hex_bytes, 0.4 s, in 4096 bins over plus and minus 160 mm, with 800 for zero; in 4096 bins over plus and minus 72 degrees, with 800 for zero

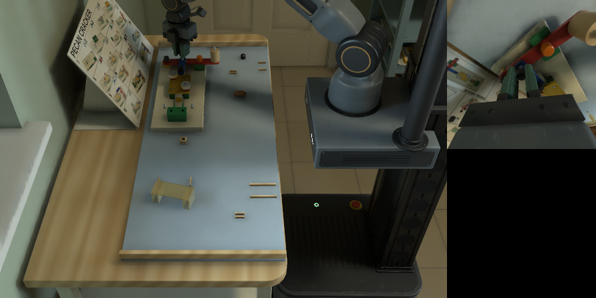R -154 937 1409, 0 100 0, 86 0 -51, 16. Base. Camera 1025, -2 70 72, 100 2 0

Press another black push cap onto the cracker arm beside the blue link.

7FC7FB8B1800800800FFF800800800
